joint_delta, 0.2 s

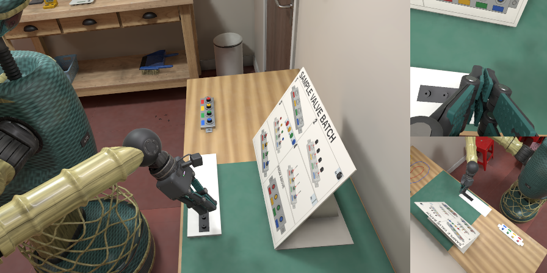R joints 135 65 55 127 80 68 62, 686 -303 83, 53 1 -85, 1 -100 0, 2. Torso joints 421. Base. Camera 839 -838 766, -18 75 -64, 98 15 -10

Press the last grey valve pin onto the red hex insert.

R492456524508512501539498 B500500500
